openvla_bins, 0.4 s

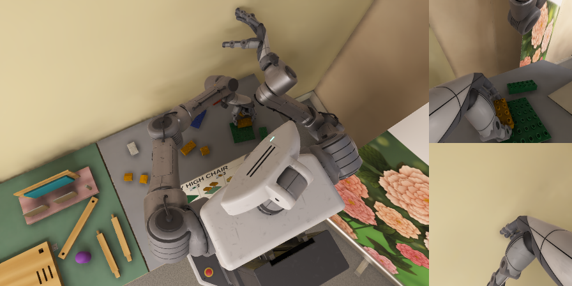R 60 -370 1039, -93 -35 11, 36 -90 25, 104, tips 9 -10 133, 25 112 135, 7 113 135, -11 113 131. L 136 -96 1421, 10 74 66, -96 25 -13, 40, tips 12 -10 133, 16 -83 135, 7 -49 68, -11 -46 60. Base. Camera 1335, 4 -33 -94

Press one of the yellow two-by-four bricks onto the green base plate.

128 128 129 128 128 128 255 128 128 128 128 128 128 128 128 128 128 128 128 129 126 122 128 128 128 105 127 143 129 126 115 130 128 128 128 128 128 128 128 128 128
